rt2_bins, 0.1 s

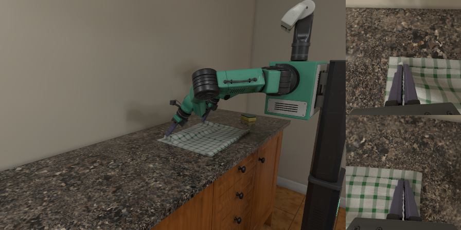R 592 -137 37, 42 1 -91, 4 -100 0, 2. L 575 218 34, 58 10 -81, 17 -98 0, 2. Camera -171 1014 405, 65 -72 -24, -75 -67 0

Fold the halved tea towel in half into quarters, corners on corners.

0 132 128 125 128 128 128 247 131 128 125 128 128 128 247
